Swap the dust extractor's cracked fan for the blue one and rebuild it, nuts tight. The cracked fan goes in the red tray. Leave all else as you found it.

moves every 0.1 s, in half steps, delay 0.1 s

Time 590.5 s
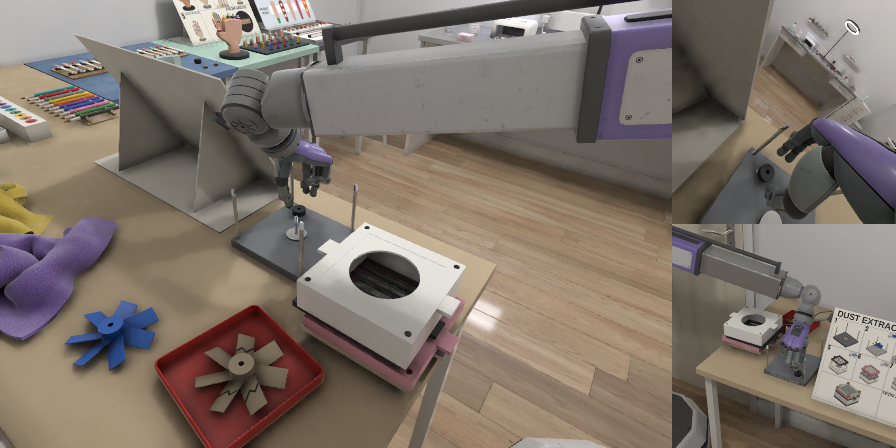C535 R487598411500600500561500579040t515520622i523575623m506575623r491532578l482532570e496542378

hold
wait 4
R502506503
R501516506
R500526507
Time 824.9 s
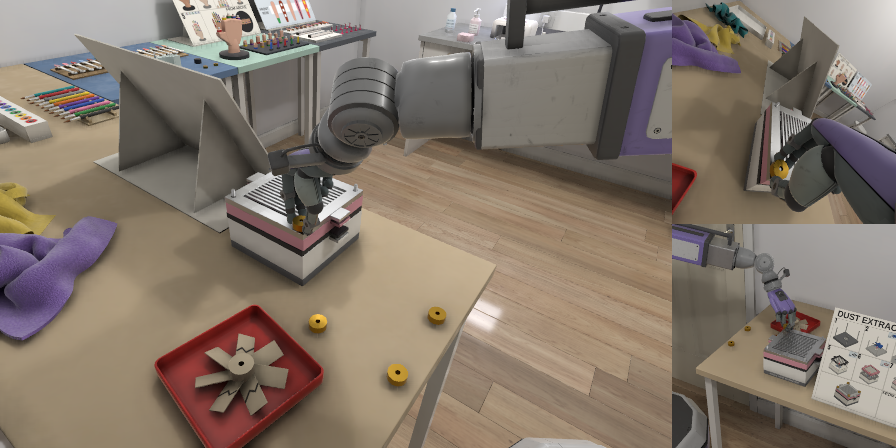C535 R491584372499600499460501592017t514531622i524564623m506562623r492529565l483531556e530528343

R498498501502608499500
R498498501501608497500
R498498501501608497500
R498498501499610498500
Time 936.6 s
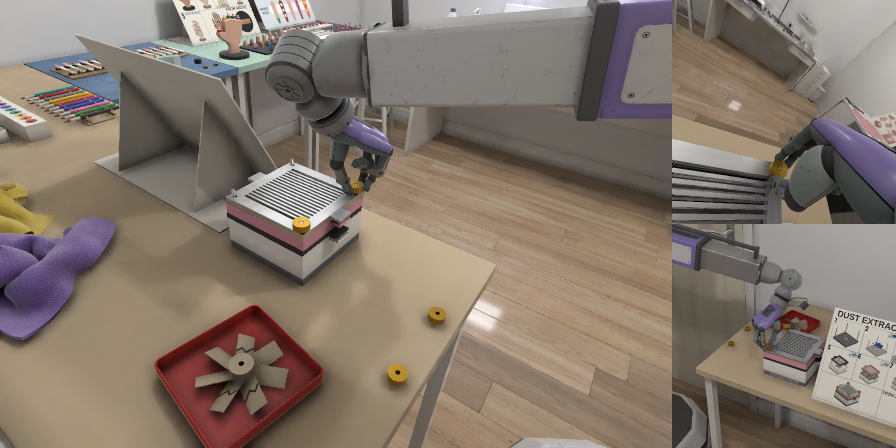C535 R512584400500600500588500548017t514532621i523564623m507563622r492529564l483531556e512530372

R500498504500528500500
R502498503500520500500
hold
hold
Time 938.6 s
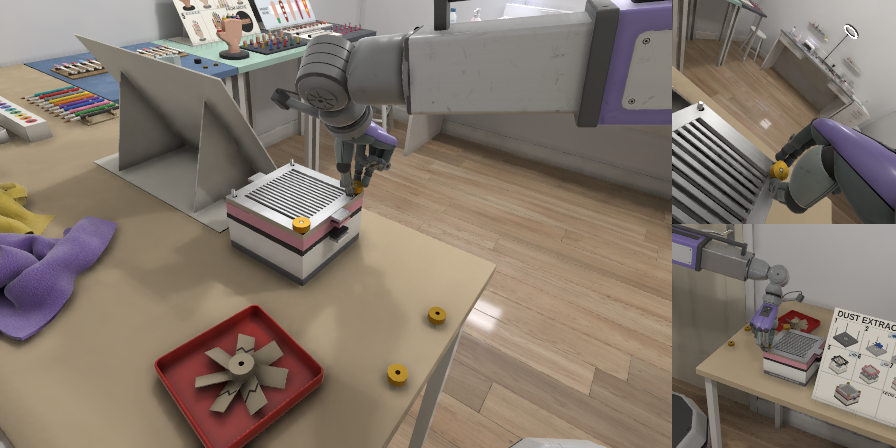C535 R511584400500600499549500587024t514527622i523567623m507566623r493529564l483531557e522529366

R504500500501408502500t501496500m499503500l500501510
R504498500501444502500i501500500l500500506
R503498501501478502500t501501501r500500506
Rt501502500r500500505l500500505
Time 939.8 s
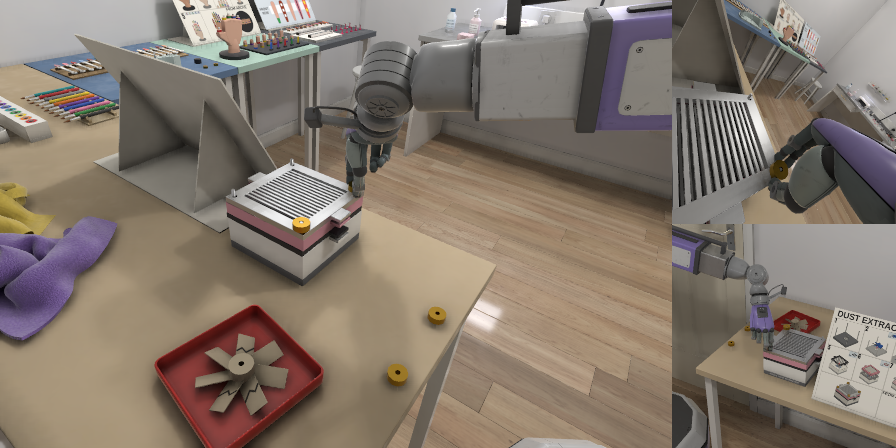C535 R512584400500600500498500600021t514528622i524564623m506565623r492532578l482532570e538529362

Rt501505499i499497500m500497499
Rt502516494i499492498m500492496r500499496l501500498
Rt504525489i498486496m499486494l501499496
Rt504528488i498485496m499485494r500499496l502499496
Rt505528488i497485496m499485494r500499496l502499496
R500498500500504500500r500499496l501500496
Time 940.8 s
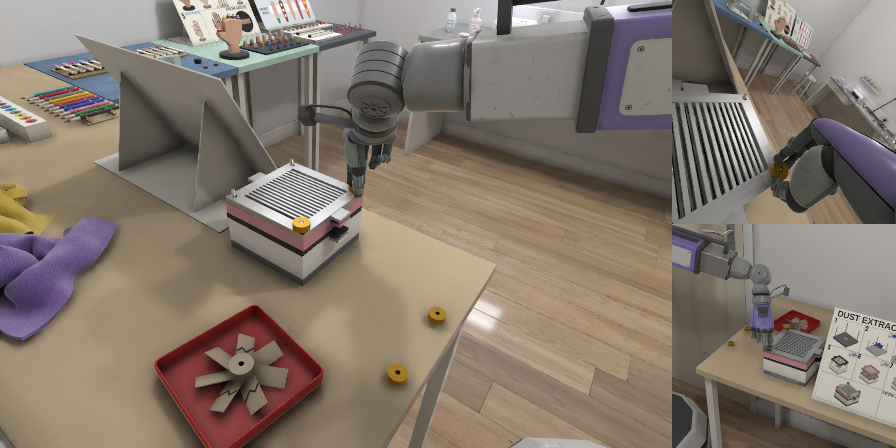C535 R511584400500600500509500600017t511530622i524562623m506563623r492529571l484530561e535529362

R502498499500538500500r500499496
R503498498500536500500t513528487r500500496l500500498
R504498500500524500500
Rt517527488m499485493r500500497
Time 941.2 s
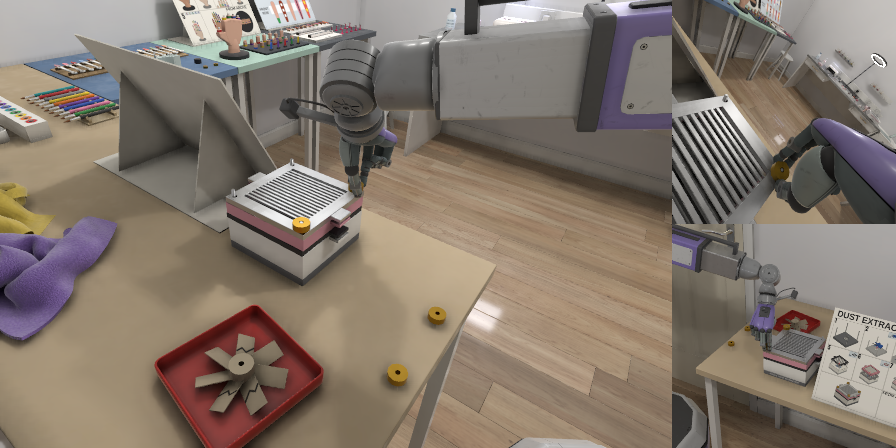C535 R511584400500600500534500594015t506532621i524561623m506563623r492528567l483530558e528529363

hold
Rt516527488m499484493r500500497
Rt513521492i497490497m499488495r500500498
R504498500500498500500t504507498i499497499m500496498r500500499
R504496500500490500500t499500500i500501500m500501500r500500501
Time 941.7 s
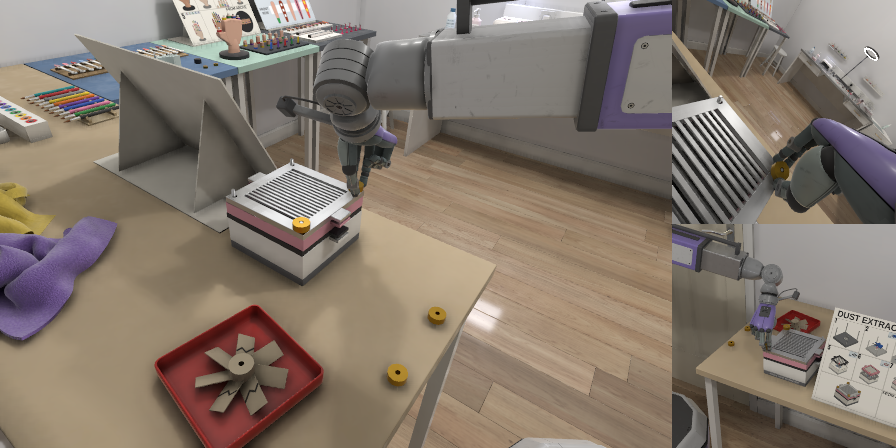C535 R511584400500600500538500593015t509532621i525561623m506563623r492528565l483531556e527529364

R504496500498462501500t499499500
R504496500498432501500
R504498500500418500500t500500499i499500500m500501499
R504500500501414502500t500498499i500502500m500503499
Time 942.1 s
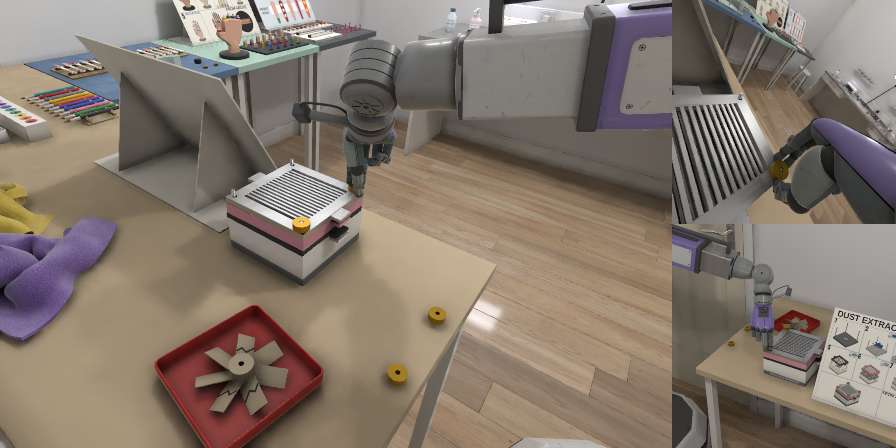C535 R511584400501600500504500600020t508529622i525563623m506565623r492528566l483531557e534528363

R503500501499414503500t502494499i499508500m500507499r500500503l500500502
R503498501501418502500t504494500i499509500m500506500r499501506l499500508
R503498501501446502500t505496501i499509500m500503501l499500507
Rt504499501i500502500m500500501r500500505l499502509
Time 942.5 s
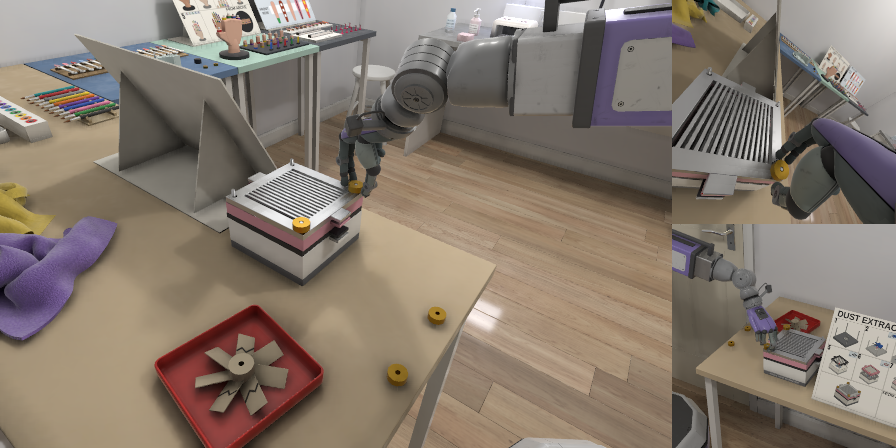C535 R512584400501600500449500586032t511524621i524571623m506572622r492529570l483530561e549528366

Rt503500501i500499500r500501503l500502506
Ri500497500m500499500r500501503l500501506
Ri499500500m500499500r499502504l500501504
Rt501504500i500497500m500495500
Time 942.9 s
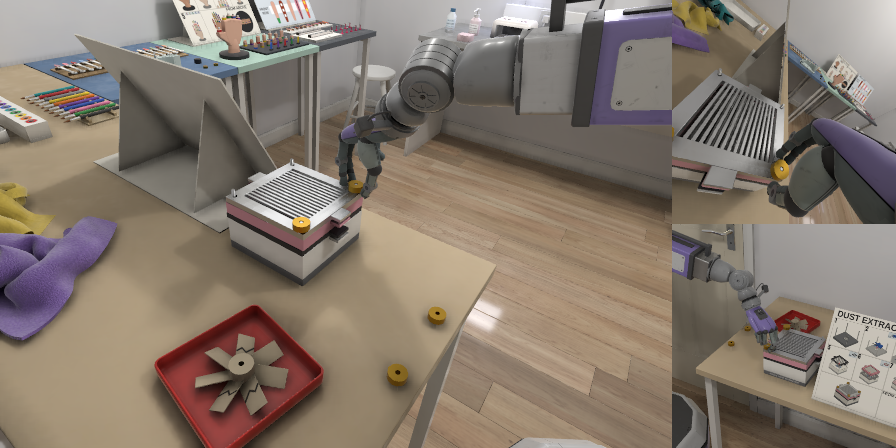C535 R512584400500600500445500584032t514524622i523571623m506571623r492530576l482532569e551528367

Rt501505500i500495500m500494500
Rm500494500
Rt500504500i500495500m500494500
Rt500504500i500495500m500493499
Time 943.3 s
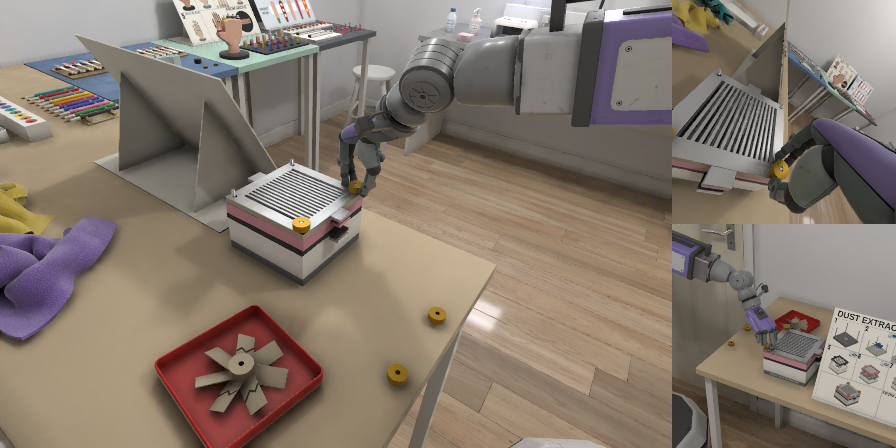C535 R512584400500600500446500584023t515528622i523567623m506566624r491531578l481532570e551528367

Rt500504500i500495499m500493499
Rt500499500i500499500m500492499
Rt501507497i499496499m500494497r500500499
Rt502518493i498490498m499489495r500499496l501499497
Rt503528488i498485496m499485492l502499496
Rt503528488i498485496m499485493r500499496
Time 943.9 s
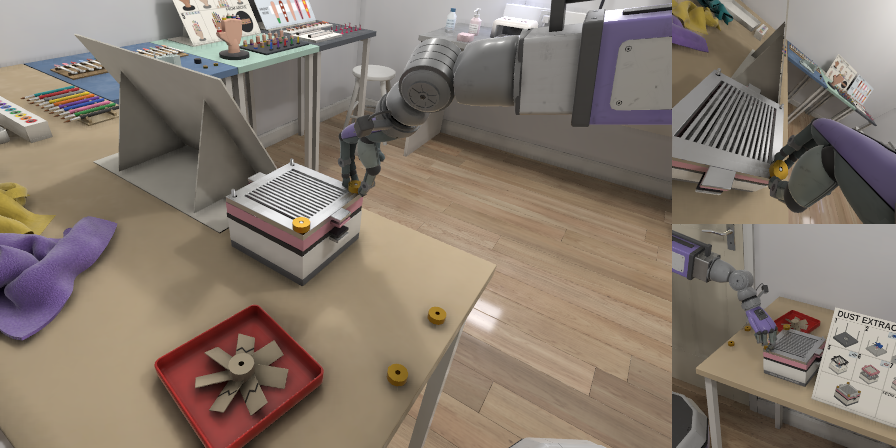C535 R512584400500600500446500584018t515530621i523564623m506563624r491531577l482532570e551528367

Rt503523491i498486496m500487494r500499496l502500496
R500498500500510500500t503525490i498485496m500486494r500499496l502500496
R500498500500524500500t502519493i498489497m501489495r500499496
R502498499500534500500t503522492i498488497m500488495r500499496l501499496
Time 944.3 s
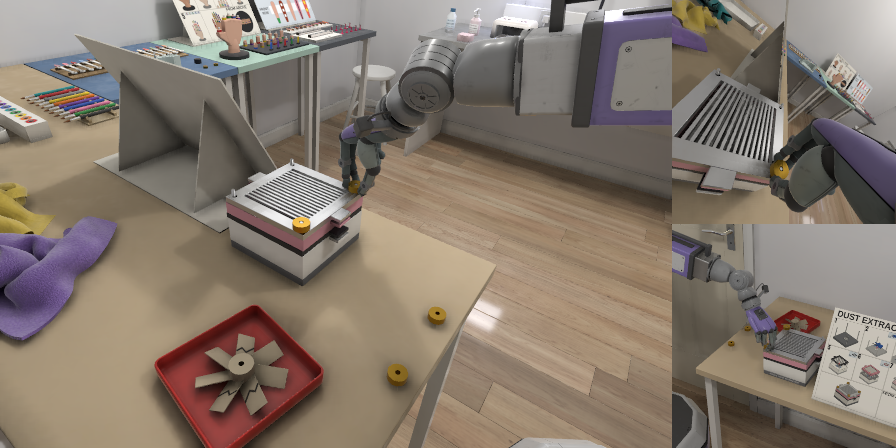C535 R512584400500600500448500585016t515531621i524563623m505562623r491530573l483531564e551528366

R502498499500538500500t505524490i497487496m500487494r500499496l500499496
R502498499500538500500t506527488i497485496m499485493r500499496
R503498501500538500500m499484493r500499496l500500498
R503498501500528500500t509527488r500500496l500501498
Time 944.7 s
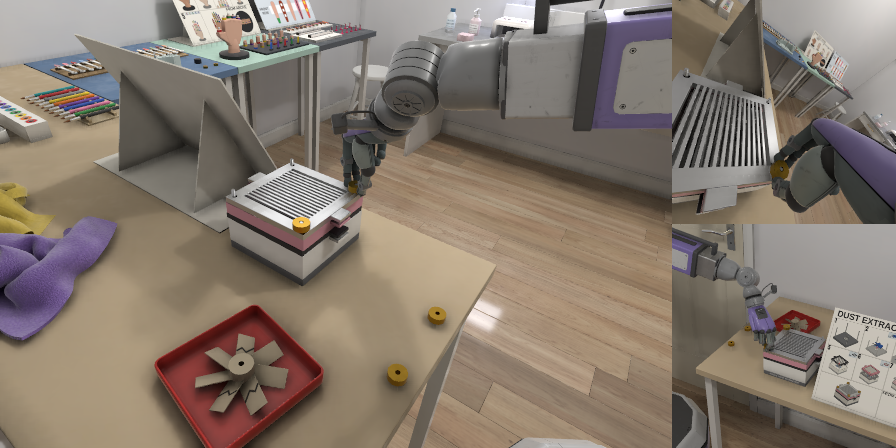C535 R511584400500600500471500596016t511532621i524562623m507563623r492528569l483530559e545528364

R503498501500514500500t511526488m499483492
hold
Rt513527488r500500497l501500500
hold
R503498501500508500500t514527488r500501497
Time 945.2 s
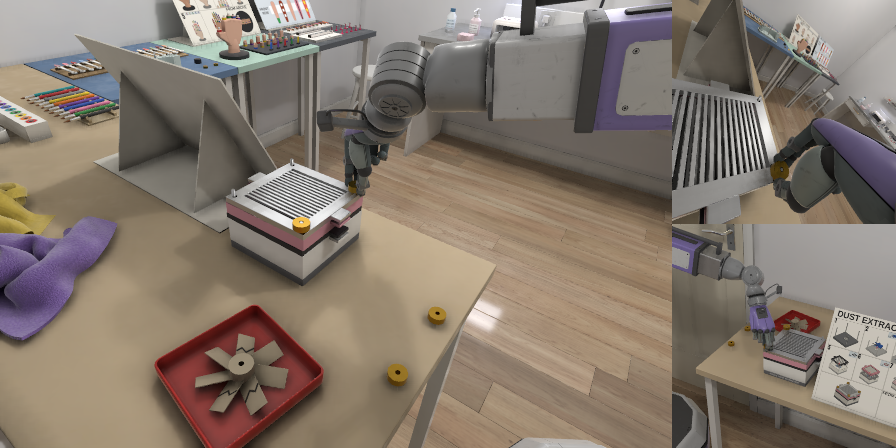C535 R511584400500600500484500599015t509532621i524561623m508563624r492528565l483531557e542529363

R502498499500520500500
R502498499500528500500
R502498499499528498500t515528487m497482492
R502498499499522498500
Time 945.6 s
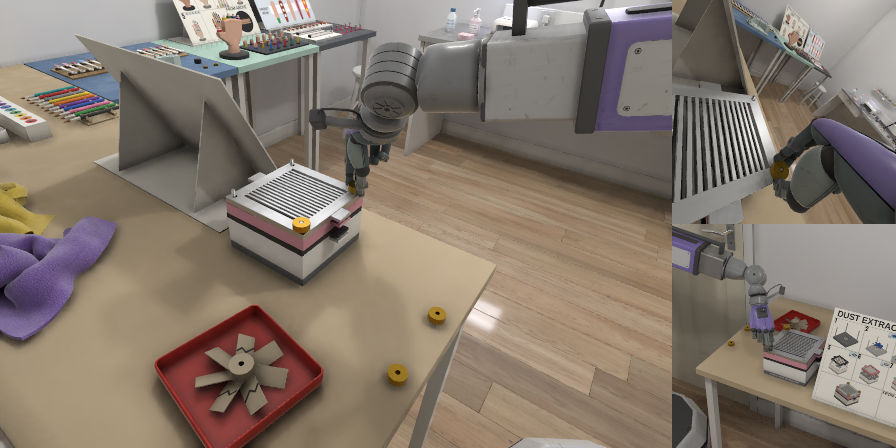C535 R511584400500600500495500600016t509532621i524561623m508563624r492529564l483531556e539529362

R503498501500512500500t518528487r500500499
hold
R500498500t519528487i497485495m500486493
hold
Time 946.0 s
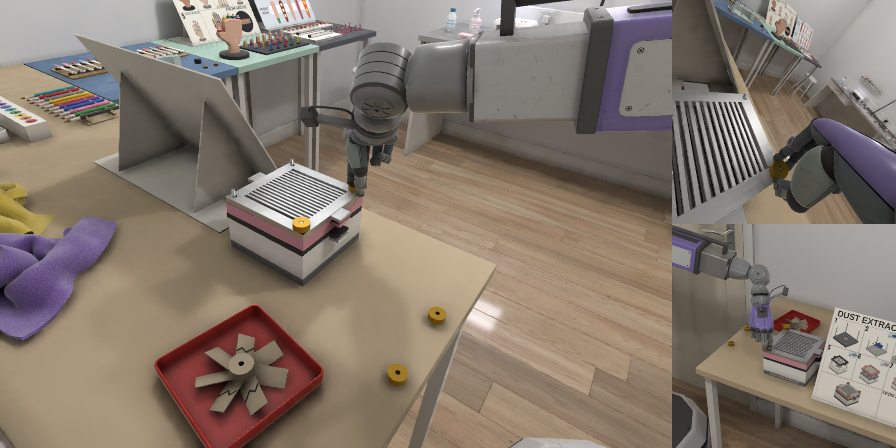C535 R512584400500600500504500600014t509532621i525562623m505560623r492529564l483531556e537529362

R498498501500508500500
R498498501500520500500
R498498501500528500500i495483495m500488495
R498498501498530501500
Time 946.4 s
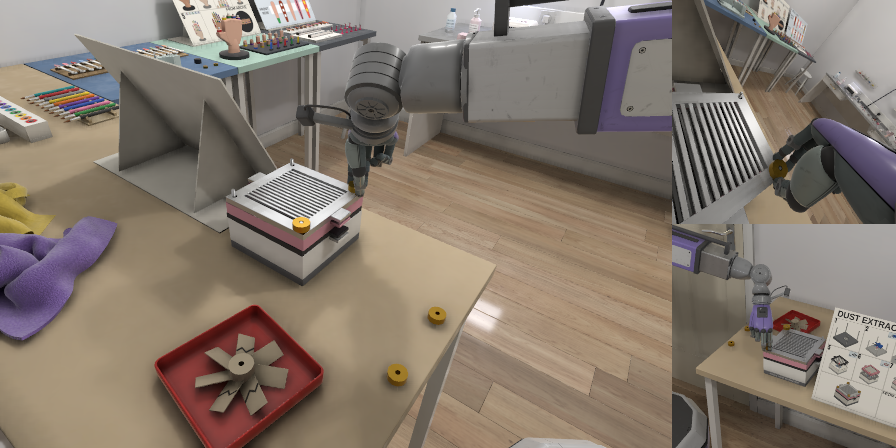C535 R512584400500600500513499599013t510533621i526562623m505559622r492529564l483531556e535529362

R498498501498524501500
R498498501500512500500
hold
hold
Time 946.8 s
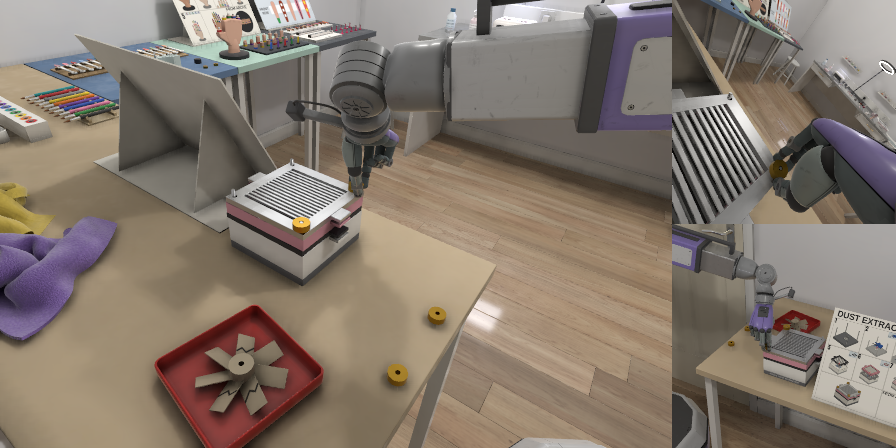C535 R512584400500600500525500597014t510532621i525563623m505560623r492529564l483531556e531529362

R498498501500514500500
R498498501500526500500
R498498501500530500500t519528486i495481494
R500498500498528501500
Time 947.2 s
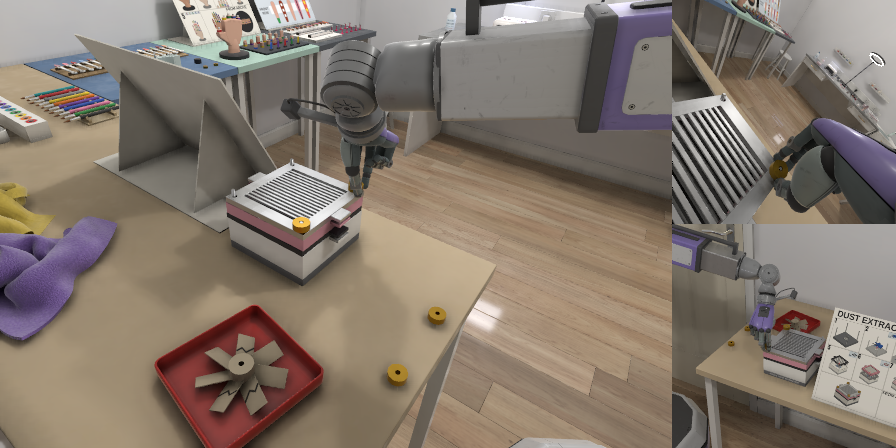C535 R512584400501600500535499594014t508532621i524563623m505560623r492529564l483531556e529529363

R497498502499518503500
R497498502i498482494m500490494
hold
R498498501500502500500
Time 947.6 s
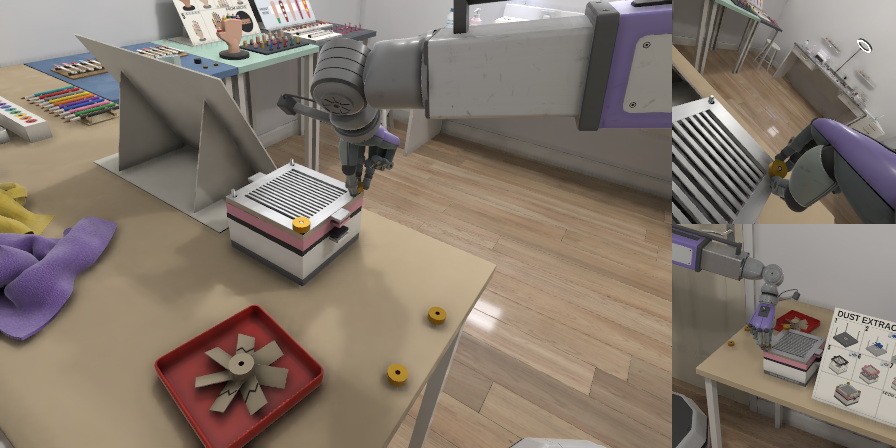C535 R512584400500600500544500590015t514532622i522563623m505560623r492529564l483531556e526529364

hold
R497498502
Rt511521491i499486496m501492497
R497496502500498500500t504507498i499495499m500497499r500500499
R498496504500494500500t500499500i499500500m499500500r500499500l501500500
R498496504500492500500i499501500m499500499r499500500l500500499
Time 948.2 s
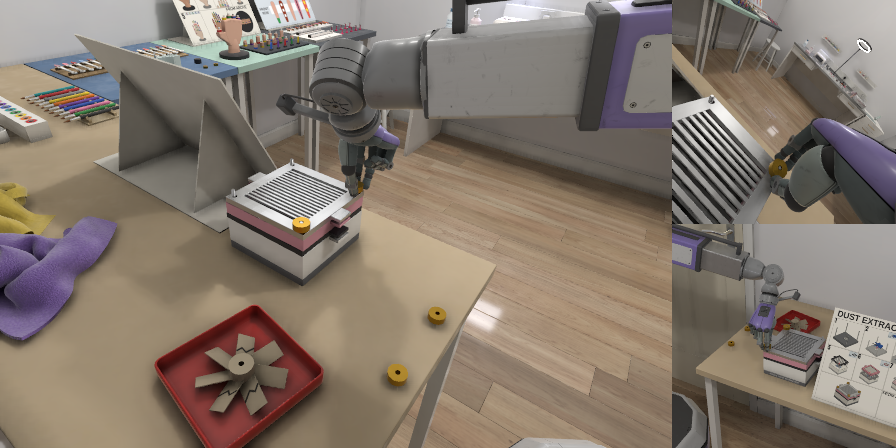C535 R512584400500600500544500590016t514532621i523564623m505561623r492529564l483531556e526529364

R498496501501494502500t501499500m500500499r500501500l499500500
R500496500501496502500i500501500m501501500r500501500l500500501
R503494501500496500500t501498500i500503500m500502500l500500501
R501486502500496500500t501493500i501507500m501507500r500500503l501499504
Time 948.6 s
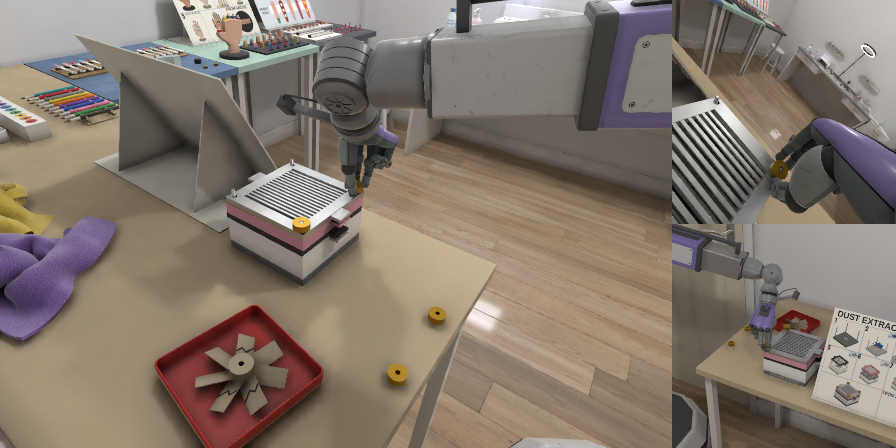C535 R511584400500600500540500592020t513529622i522566623m504563623r492529565l483531556e527529363

R502476499500494500500t502490500i501509500m501512500r499501507l500500505
R499468491500478500500t501493500m502509500l500501509
R496466482498458501500i501502500l500501506
R491474470498432501500r500501503l500500506
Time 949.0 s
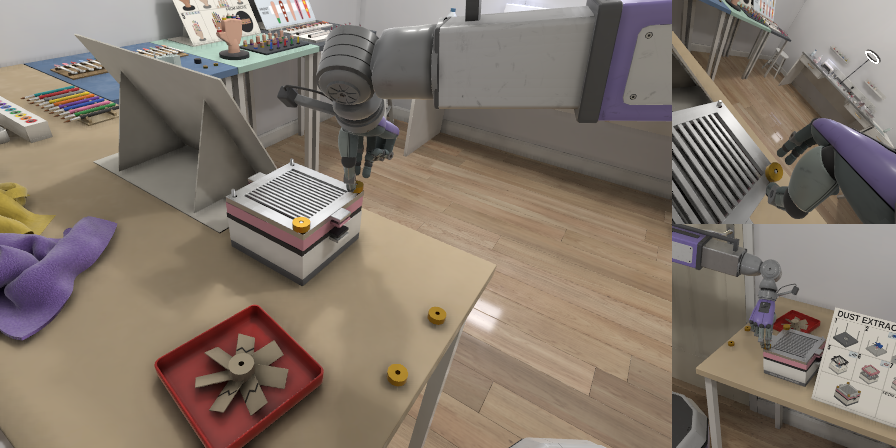C535 R511579399500600500533500595038t515521622i523575623m505573623r492530571l483531561e528525362

R489488462500412500500t500501500r500501503l500500505
R490496457500400500500t500501500r500501503
R491498454499396503500r500501503
R492498456499394503500r500500502l500501502
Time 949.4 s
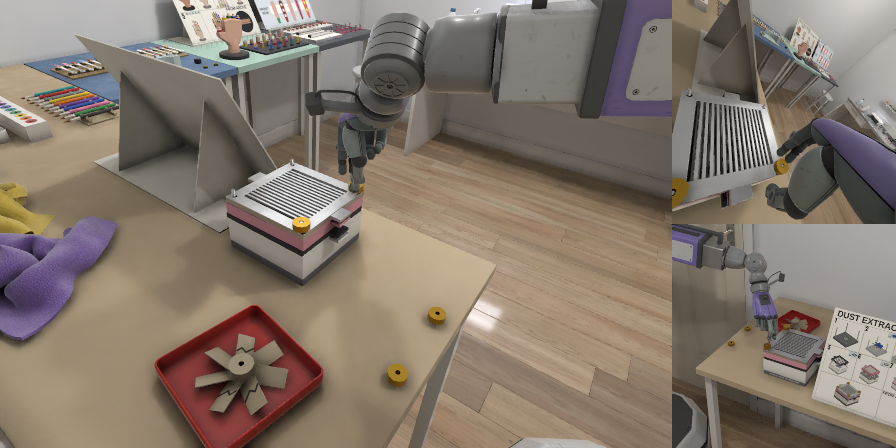C535 R508576392501600500474500596038t515521622i524574623m506574623r492531575l482531567e542522357

R494498456499394503500l500501502
R498498459498394501500l500501502
R502498461497396502500l500501502
R505498462497394502500
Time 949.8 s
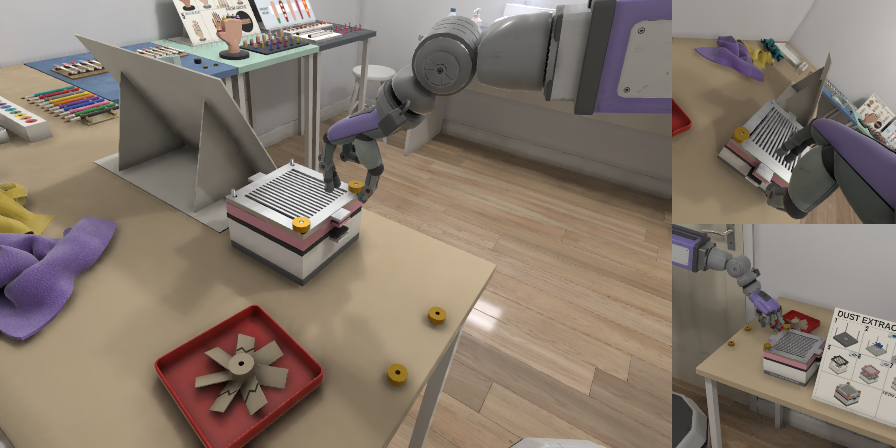C535 R507576382502600501414501551038t515521622i524574623m506574623r492531578l482532569e554521360

R509498464497394502500
R513502464497392502500
R517506466497392502500
R522514468496394500500
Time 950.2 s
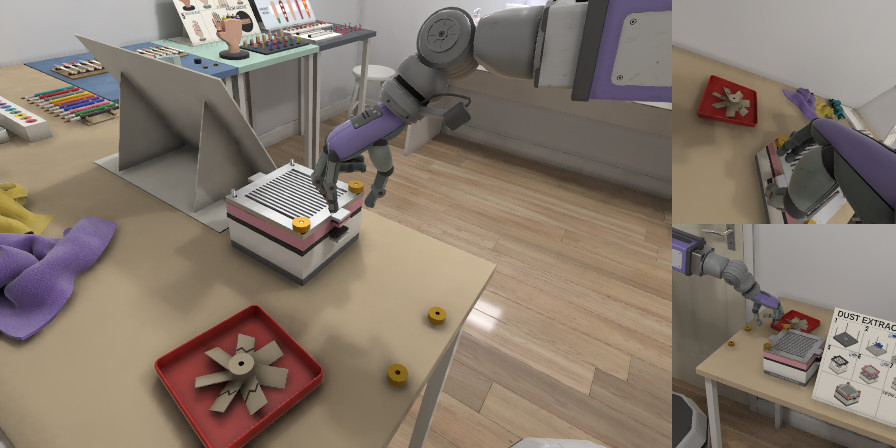C535 R509576374501600502403501476038t515521622i524574623m506574623r492531578l482532570e555522370

R528520469496394500500
R534526467497396499500
R543532467496400498500
R556538466498422497500
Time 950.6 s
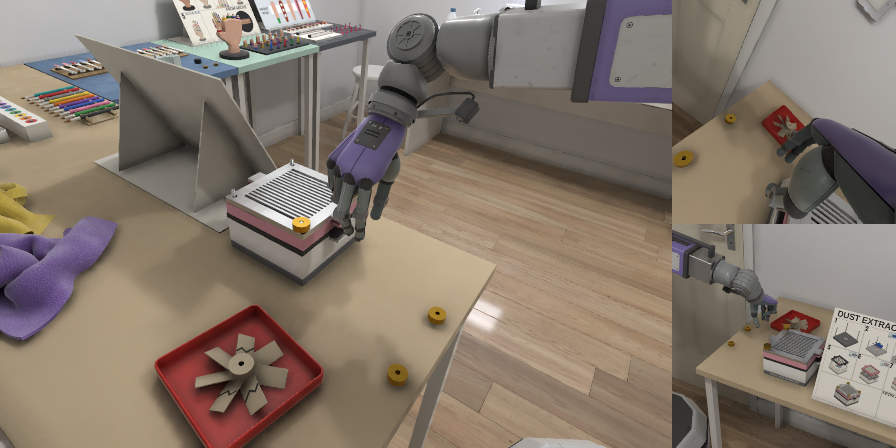C535 R514581367499600502447501415038t515521622i524574623m506574623r492531578l482532570e547526378

R571544463498444497500
R588550460498470497500
R594552459499488498500
R582546466
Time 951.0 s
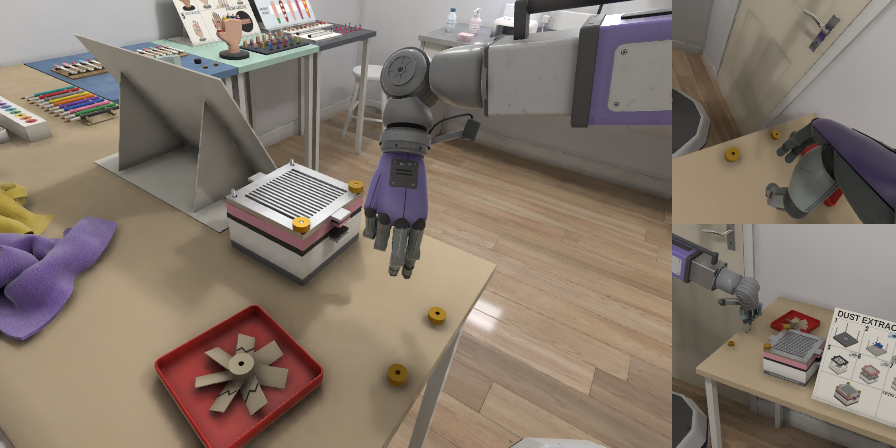C535 R528590359499600501487500401038t515521622i524574623m506574623r492531578l482532570e549533374

R557538479499500498500
R531528490
R512516497
hold
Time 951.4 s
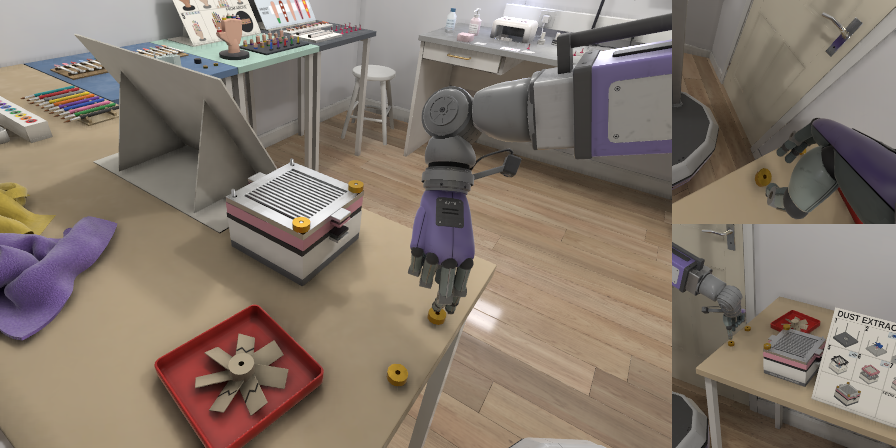C535 R541599354500600500488500401038t515521622i524574623m506574623r492531578l482532570e560540369

R500500500
hold
hold
hold
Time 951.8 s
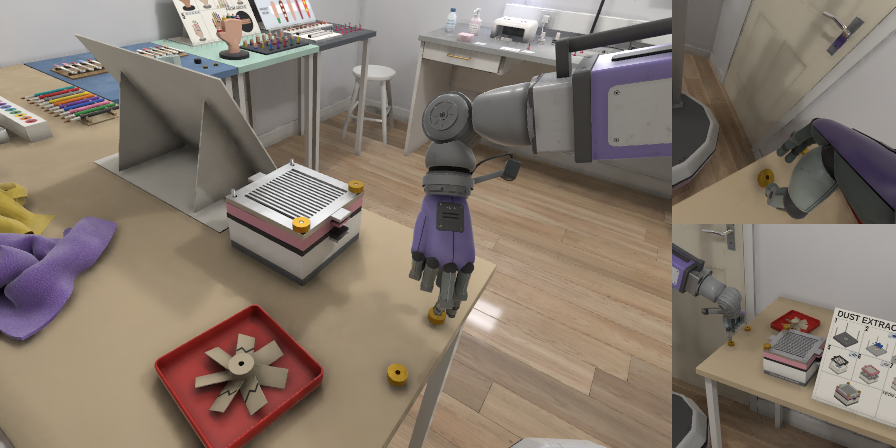C535 R541600354500600500488500401038t515521622i524574623m506574623r492531578l482532570e560540369

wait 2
R501510502
R500524500
R500536500
R500542500
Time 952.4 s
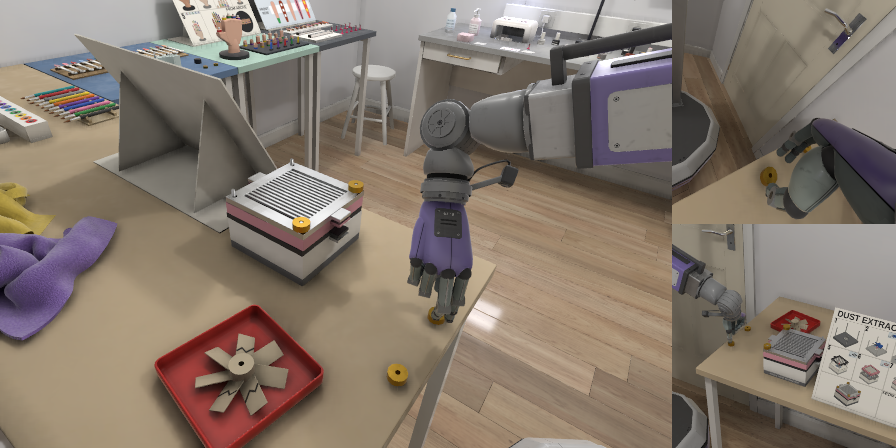C535 R541604354500600500488500401038t515521622i524574623m506574623r492531578l482532570e560544369

R500534500
R502520499
R501508502
R501502502
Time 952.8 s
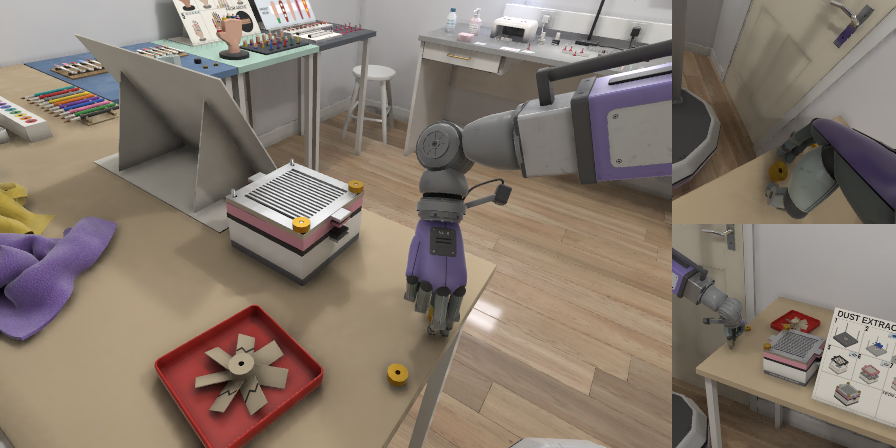C535 R540609354500600500488500401038t515521622i524574623m506574623r492531578l482532570e559549369

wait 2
Rt500503500i500495500m500497500
Rt500504500i500494500m500495500
Ri500493500
Rt500504500i500493500m500495500
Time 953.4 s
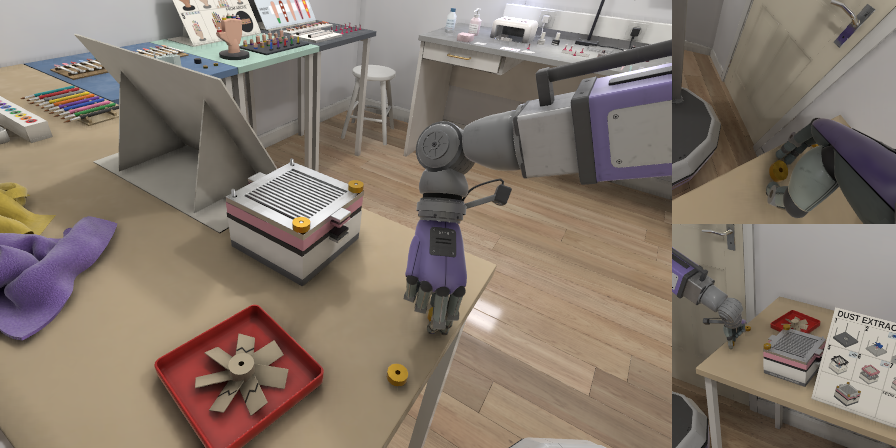C535 R540609354500600500488500401032t515523622i524569623m506571623r492531578l482532570e559549369

Rt500504500i500493499m500495500
Rt500504500i500493499m500495500
Rt500505500i500495499m500495500
Rt500505500m500495500
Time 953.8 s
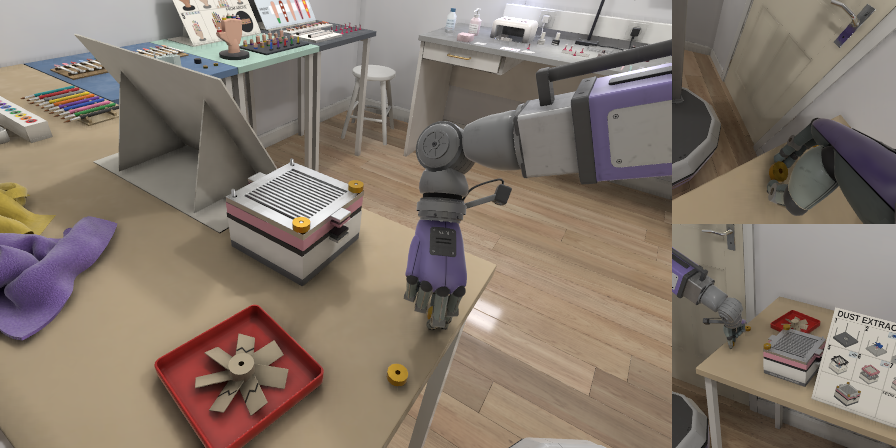C535 R540609354500600500488501401023t515525622i524562623m506565623r492531578l482532570e559549369

Rt500501500i500503501m500495500
Rm500495500
Rt500504499i499501500m500499500
Rt501512497i499496499m500497498r500499498l501500499
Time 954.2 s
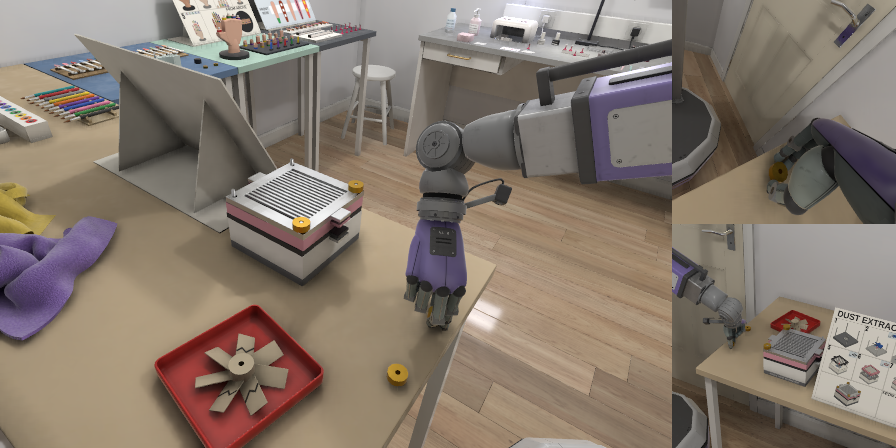C535 R540609354500600500488500401022t515525622i524564623m506561623r492531578l482532570e559549369

Rt502520494i499492498m500493496r500499496l501499496
Rt502523492i499490498m499490495l502499496
R502498499m499489495r500499496l502499496
R502494499i498489497r500499496l502500496
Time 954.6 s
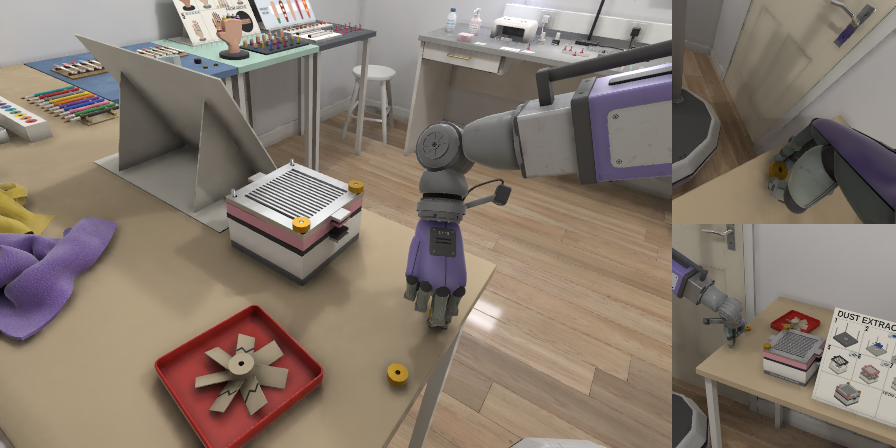C535 R541609354500600500488500401017t516529621i524562623m506561622r492530575l483531566e559549369

R500490500t500514496i499493498m500492497r500499496l501499496
R501488502m500493497r500499496l501499496
R501488502r500499496l500499496
Rr500499496
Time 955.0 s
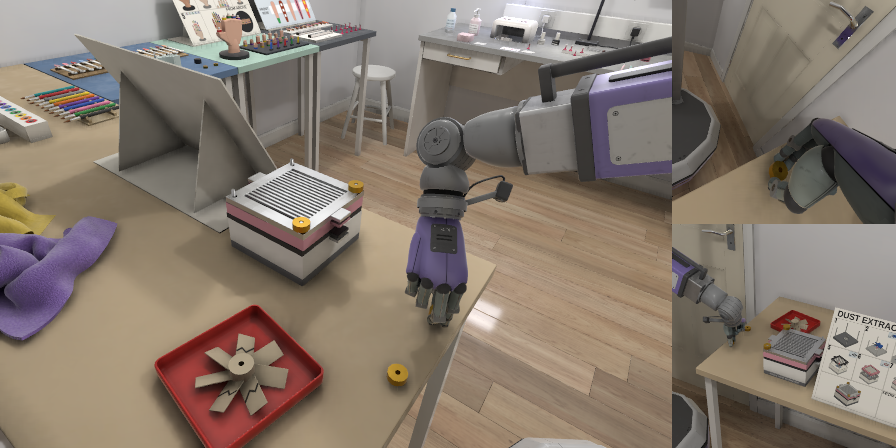C535 R540608354500600500488500401018t515529622i524562623m506561622r492529571l484530561e559547369

Rr500499496
Rr500499496l500501498
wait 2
R495488503500502500500r500500497
R486478508500506500500
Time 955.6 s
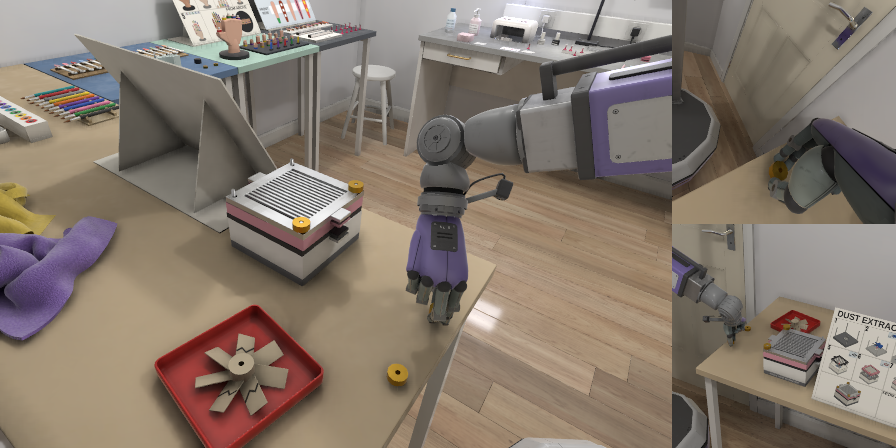C535 R540607354500600500488500401018t515528622i524562622m506561622r492528566l483531557e559546369

R470464516500512500500
R454454524500520500500
R443446530500524500500
R438444533498526501500t502517494i498492498m500492496r500501498
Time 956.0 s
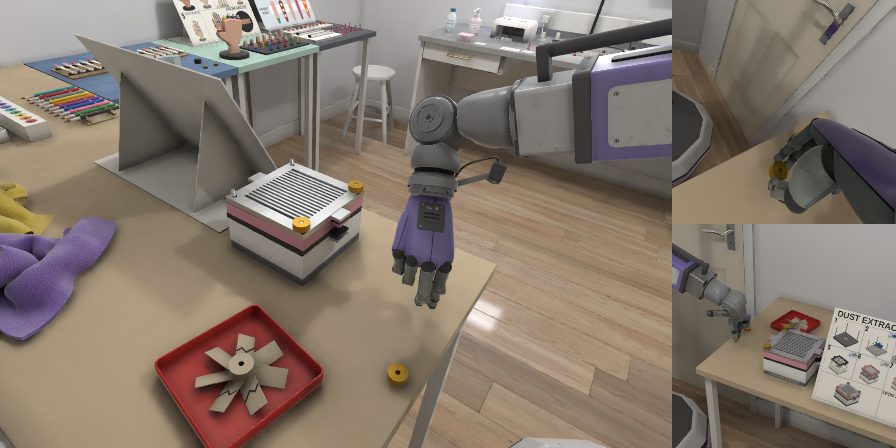C535 R534600357500600500480500402018t515528622i524562622m506561622r492528565l483531557e556541372

R434442533499528503500t502519494i498491498m499490496
R434444533501528502500t502521493i498490498
R435444532500528500500
R434444533500528500500i498489497m500489495
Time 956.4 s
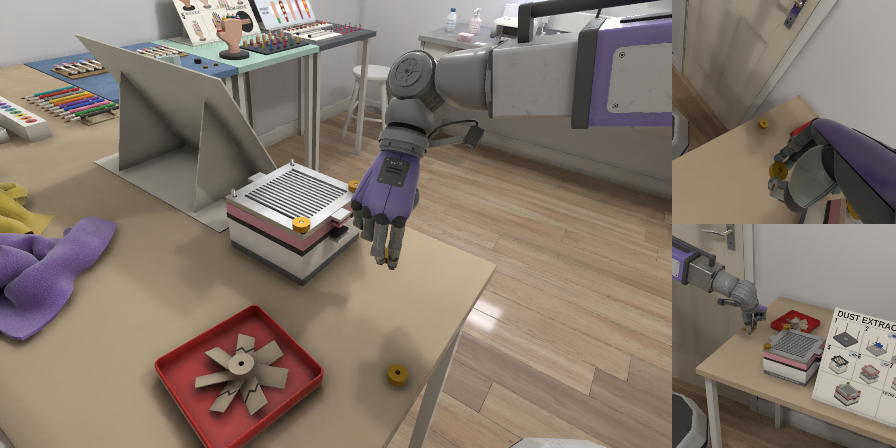C535 R520588364500600500461500408017t516529622i523562623m506561622r492529564l483531557e548532377

R434450533501528502500
R432456535501528502500
R427468538501530502500
R422478541501532502500
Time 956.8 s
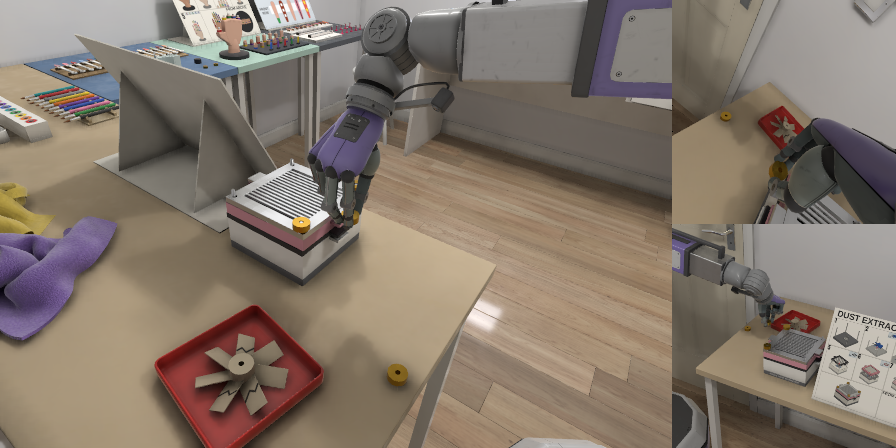C535 R503577372501600500440500420017t516529622i523562623m506560622r493529564l483531557e536522384

R420486542501534502500
R420492542501534502500
R420494542501534502500
R420494542501534502500
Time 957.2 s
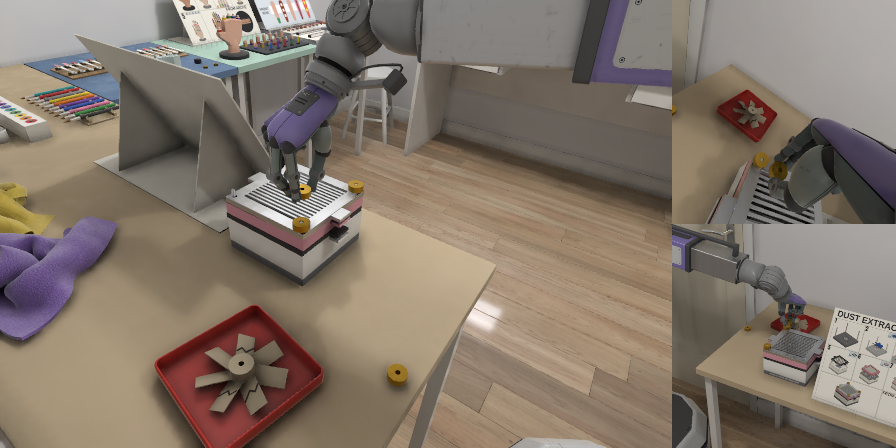C535 R488574380501600500424501435017t516529622i523562623m506560622r493529564l483531557e527521388

R420492542501536502500
R424494540501534502500
R434498533502528503500
R447502528502522503500
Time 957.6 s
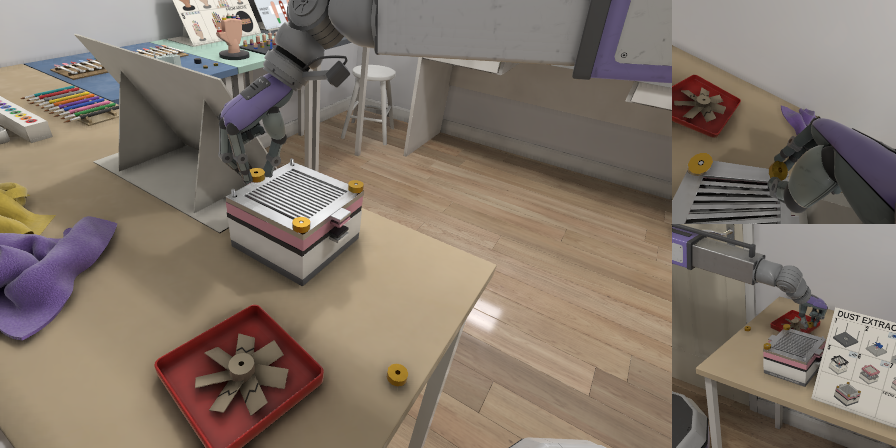C535 R471573388501600499410501455017t516529622i523562623m506560622r493529564l483531557e515520392

R470506516501514502500
R488506507501508502500t500520493i499489497m499490496
Rt500517494i499491497m499492496
R503500501t499514495i499493498m500493497l501500500
